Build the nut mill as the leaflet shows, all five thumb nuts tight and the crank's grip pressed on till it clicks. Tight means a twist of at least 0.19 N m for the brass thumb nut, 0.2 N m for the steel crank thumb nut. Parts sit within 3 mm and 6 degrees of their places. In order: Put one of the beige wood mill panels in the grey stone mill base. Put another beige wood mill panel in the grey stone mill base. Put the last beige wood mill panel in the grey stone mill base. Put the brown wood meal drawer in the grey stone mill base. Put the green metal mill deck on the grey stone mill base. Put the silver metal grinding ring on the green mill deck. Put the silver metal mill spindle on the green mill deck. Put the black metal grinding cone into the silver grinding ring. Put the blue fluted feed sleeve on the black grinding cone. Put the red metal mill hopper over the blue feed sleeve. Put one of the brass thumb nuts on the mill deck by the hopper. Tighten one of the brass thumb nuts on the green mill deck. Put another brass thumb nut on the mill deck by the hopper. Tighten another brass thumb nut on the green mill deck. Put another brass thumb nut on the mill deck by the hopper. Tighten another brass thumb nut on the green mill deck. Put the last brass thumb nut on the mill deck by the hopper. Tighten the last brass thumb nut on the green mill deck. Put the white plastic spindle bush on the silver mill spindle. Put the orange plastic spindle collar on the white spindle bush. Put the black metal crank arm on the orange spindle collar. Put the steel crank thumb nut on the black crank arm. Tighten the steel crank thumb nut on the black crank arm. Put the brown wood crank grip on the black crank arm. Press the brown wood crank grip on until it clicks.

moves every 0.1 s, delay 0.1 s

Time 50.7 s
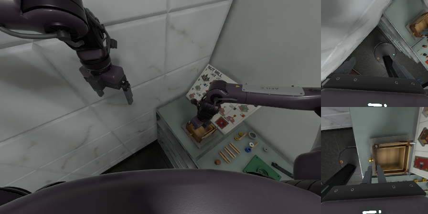C555 R552654316500600500585500553014e612554286 L459582312500600500596500470110e403499262

B499500499
B491502491
B478504478
R500498496 B468506469
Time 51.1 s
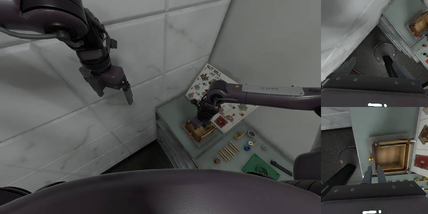C555 R552654315500600500585500553014e612554286 L459583312500600499596500470110e403499261

B470505470
B482503482
hold
hold
